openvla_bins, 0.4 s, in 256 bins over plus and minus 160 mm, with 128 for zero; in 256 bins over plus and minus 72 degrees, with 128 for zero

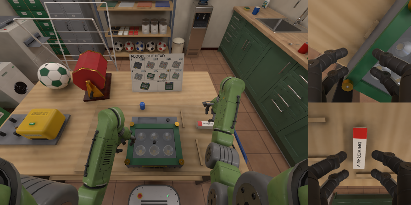R 344 84 751, 0 62 79, -1 -79 62, 40, tips 18 -28 147, 18 28 147, -18 28 147, -18 -28 147. L -154 215 647, 0 62 79, 83 -44 35, 40, tips 19 28 146, 18 -28 147, -18 -28 146, -18 28 146. Base. Head 0 52. Camera 783, 0 -62 -79

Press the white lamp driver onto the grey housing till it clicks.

129 138 141 128 129 130 93 128 126 128 128 130 128 128 131 129 128 125 128 128 128 128 128 128 128 80 128 128 128 128 128 128 128 128 128 128 128 128 128 128 128 128 128
